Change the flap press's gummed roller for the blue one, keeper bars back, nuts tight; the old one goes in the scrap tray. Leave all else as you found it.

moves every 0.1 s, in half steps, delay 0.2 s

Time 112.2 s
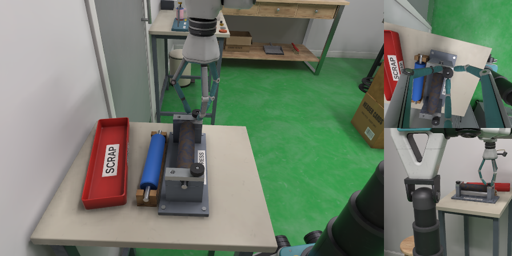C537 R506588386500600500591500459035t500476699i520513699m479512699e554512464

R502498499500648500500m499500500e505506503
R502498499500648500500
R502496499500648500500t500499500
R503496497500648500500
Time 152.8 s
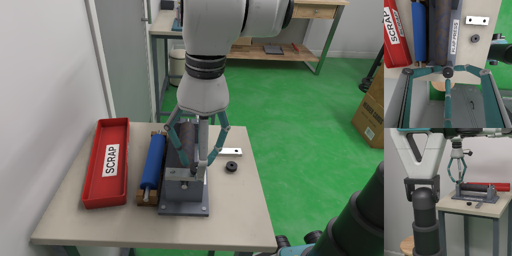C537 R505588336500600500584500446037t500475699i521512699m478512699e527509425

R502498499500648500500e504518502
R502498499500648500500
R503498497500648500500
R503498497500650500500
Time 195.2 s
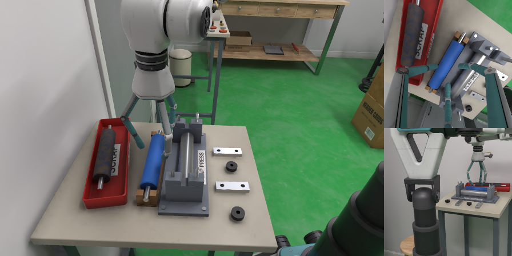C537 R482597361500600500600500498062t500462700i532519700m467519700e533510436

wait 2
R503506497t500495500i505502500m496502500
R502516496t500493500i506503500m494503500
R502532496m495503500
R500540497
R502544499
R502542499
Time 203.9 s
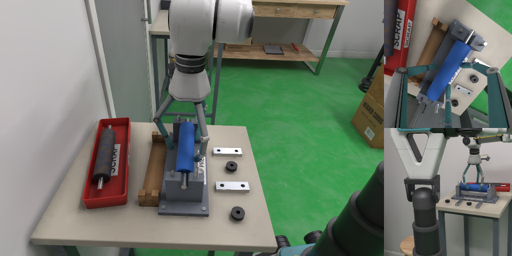C537 R500597361500600500600500498069t500461699i536521699m463522699e537511444

R556424467500530500500i499499500m501499500e494466499
R592450448500534500500i498499500m502499500
R616478433500534500500i498499500m502499500
R620506432502536499500
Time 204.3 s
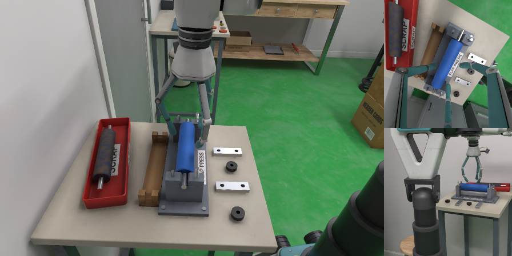C537 R503585360499600500599501487067t500461699i535521699m465521699e537505445

R610538441500536497500
R584562457499536498500
R553580477499530498500
R528582493500526500500
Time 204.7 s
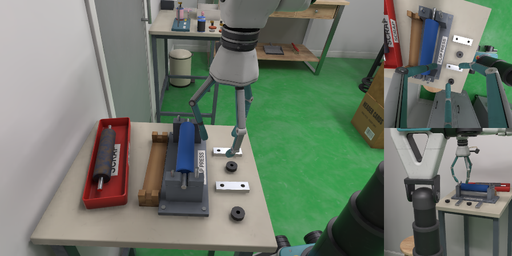C537 R521584349499600500595501468065t500461699i534520699m466520699e534507439

R511574501500520500500
R505560503500514500500
R503542503500510500500
R503528500
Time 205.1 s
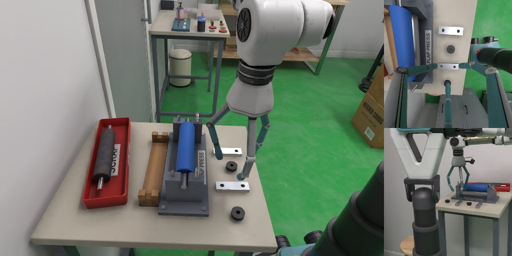C537 R528597347500600500588500453065t500461699i534520699m466520699e534516437

hold
hold
hold
hold
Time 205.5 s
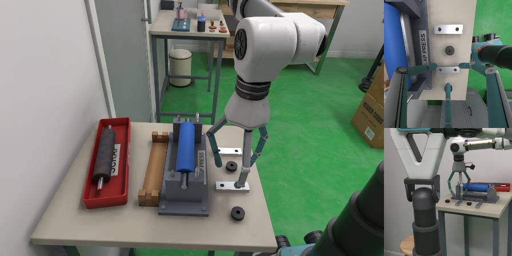C537 R528603347500600500586500449065t500461699i534520699m466520699e536520438

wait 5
R502506499t500504499i495497499m505497499
R502516499500498500500t500517497i478487495m521487495
R502528499t500505499i494497499m506497499
R502534499t500496501i505503501m495503501
R503536497i512507503m488507503e504512502
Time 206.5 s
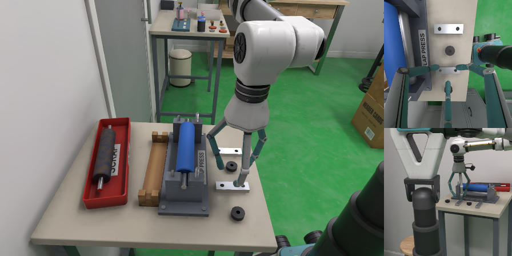C537 R528605348500600500586500450038t500472698i521512697m479512697e536520437

R503534497
R502528496
R501522494
R502514493
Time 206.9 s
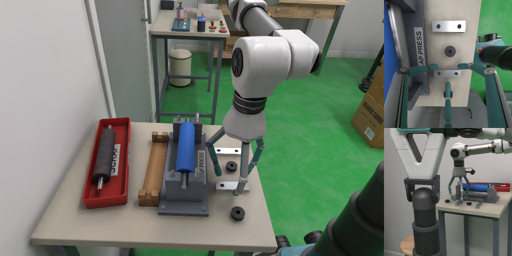C537 R528611347500600500587500450059t500464699i531518699m469518699e536523437

R502508493
hold
hold
hold
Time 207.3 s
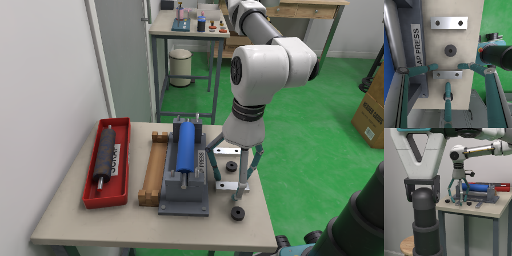C537 R528613347500600500587500450059t500464699i531518699m469518699e536524436

Rt500512500i490494500m510494500
Rm516491500
hold
hold
Rm506496499
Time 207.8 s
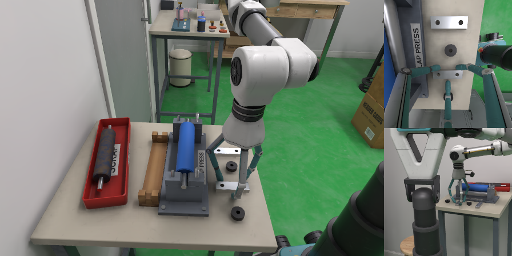C537 R528614347500600500587500450041t500473699i524514700m477513700e536525436

Rt500502501i497500500m509494499
Rt500503501i496500500m511493498
Rt500504500i494500499m513492497
Ri493501499m514491495
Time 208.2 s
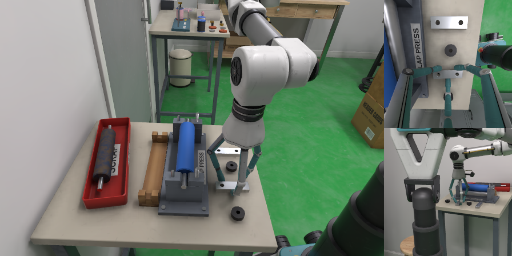C537 R528614347500600500587500450034t500475700i523512700m483510701e536525436

Rt500505498i491502498m515490494
hold
hold
hold
R503478497
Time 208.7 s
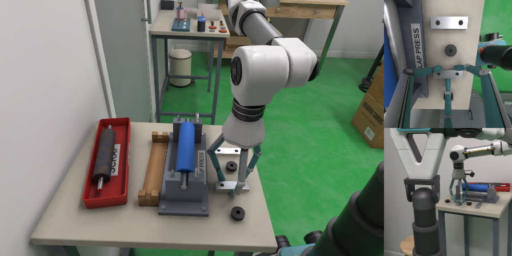C537 R528614347500600500587500450033t500475700i522512700m483510701e536524436

R503452497
R503418497
R503390497
R495366497
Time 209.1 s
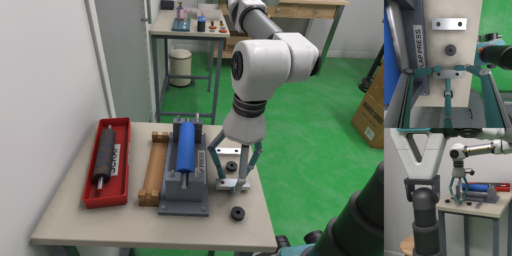C537 R528610347500600500587500450033t500475700i522512700m483510701e536523436

R482356491500502500500
R445380480
R409418468e475446469
R387460460
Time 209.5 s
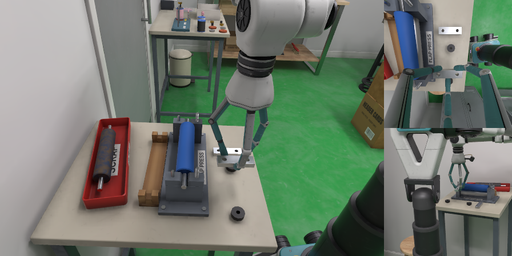C537 R526589346499600500586500450033t500475700i522512700m483510701e534514437

R385484460500502500500
R401498465
R420502472
R448510481
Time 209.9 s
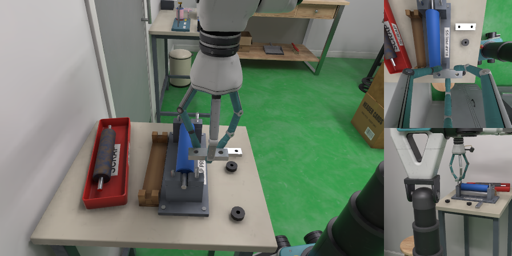C537 R509582340500600500586500449033t500475700i522512700m483510701e529507430

R470514489
R488514495
hold
hold
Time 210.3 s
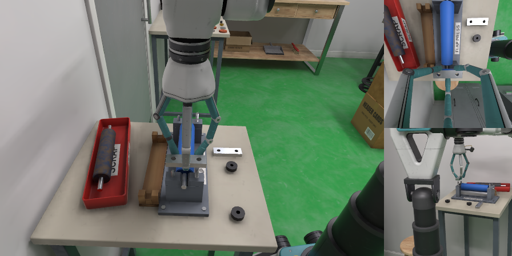C537 R499584337500600500586500449033t500475700i522512700m483510701e527507425

hold
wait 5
R503500497500502500500
R505502496500504500500
R505506496
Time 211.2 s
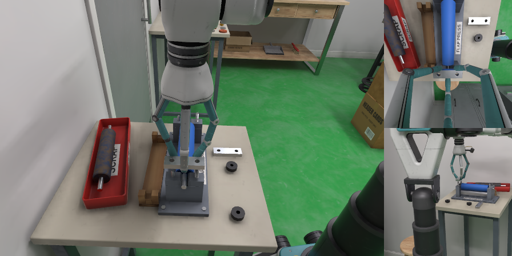C537 R499585337500600500586500448033t500475700i522512700m483510701e527508425

R505508496
R503510497
R503512497
R502512499
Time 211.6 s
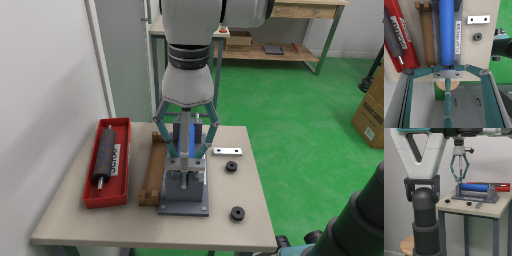C537 R499586337500600500585500447033t500475700i522512700m483510701e527509424

R502512499
R502512499
R504514499
R504514499
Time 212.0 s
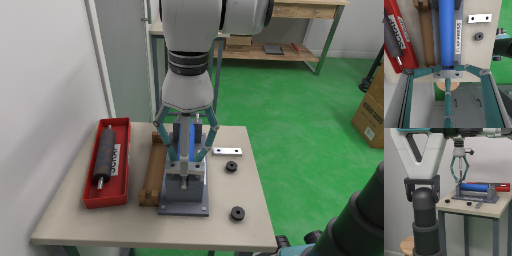C537 R499588337500600500585500447033t500475700i522512700m483510701e527510424

R503514497
R502512499
R502512499
R502510499
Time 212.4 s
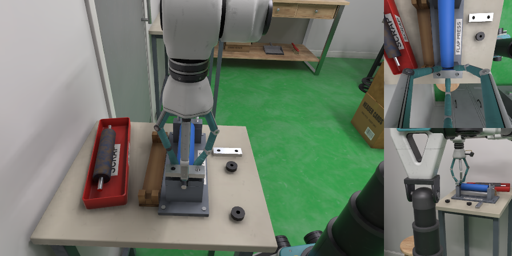C537 R499591337500600500585500447033t500475700i522512700m483510701e528511424

hold
hold
hold
R503500497t500501500i499500500m501499499
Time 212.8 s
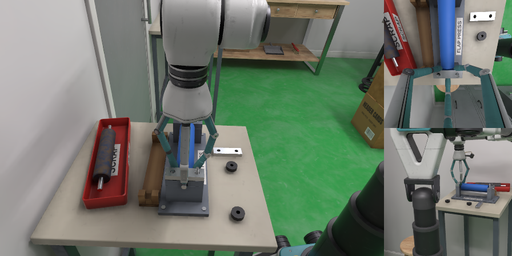C537 R499593337500600500585500447033t500475700i522512700m483510701e528513424

Rt500501500i499500500m501500500
Rt500499500i501500500m500500501
R502498499t500498500i501501500m500499500
Rt500497500i502502500m499500500
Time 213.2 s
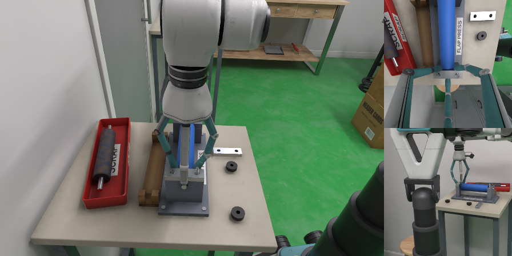C537 R499593337500600500585500447035t500475700i522512700m481511701e528513424

Rt500497500i503502500m499501499
Rt500494500i505504500m494504499
Rt500497500i504503500m492505499
Ri501501500m494504499
hold
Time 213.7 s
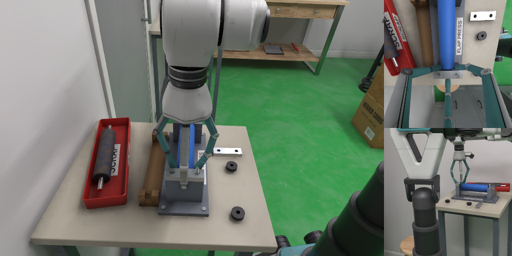C537 R499593337500600500585500447042t500471700i526514700m479512701e528513424

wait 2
Rm501499500
hold
R503492497
R503474497
R507454496500496500500
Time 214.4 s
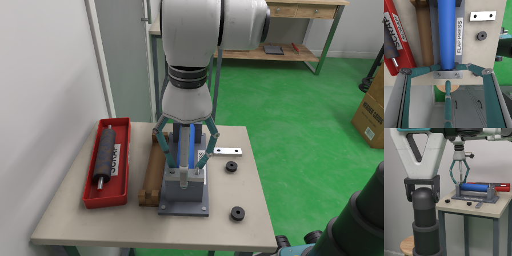C537 R499593337500600500585500447048t500469700i527515700m474515700e528513424

R522436492500484500500e495464504
R546434483500470500500e495464504
R586454469502458499500e494476492
R619482456501452502500e493494482
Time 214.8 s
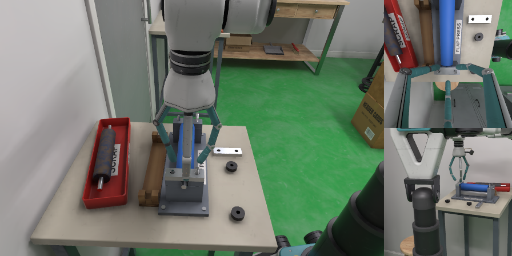C537 R501586336500600500587500451048t500469700i527515700m474515700e527510424

R636512451502448499500
R627536456500448500500
R594562467502450499500
R559582480500456500500
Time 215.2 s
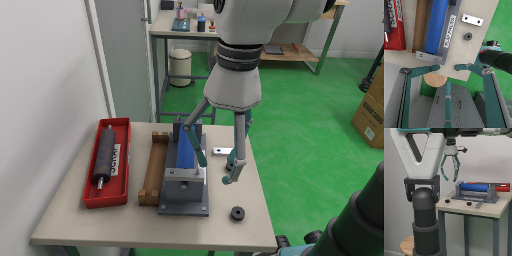C537 R519583330499600500597501476048t500469700i527515700m474515700e526507422

R530584489500464500500
R512576495499472498500
R504556499500480500500
R502538499500486500500
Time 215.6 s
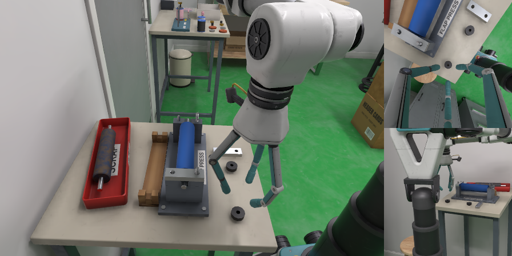C537 R528596327500600500600500500048t500469700i527515700m474515700e526514418

R503520497
R503508497
hold
hold
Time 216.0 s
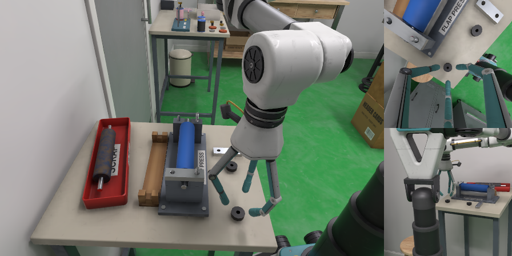C537 R528602327500600500600500508048t500469700i527515700m474515700e527518417

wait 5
R502508499
R500516497
R500528497
R500534497
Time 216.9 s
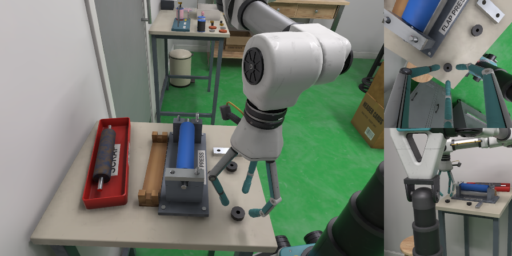C537 R528603327500600500600500508048t500469700i527515700m474515700e527518417

R502536499
R504534499
R502528499
R502522499
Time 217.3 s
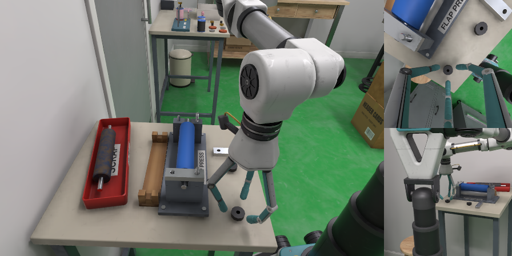C537 R528609327500600500600500508048t500469700i527515700m474515700e528521417

R502514499
R503508497
R503504497
hold
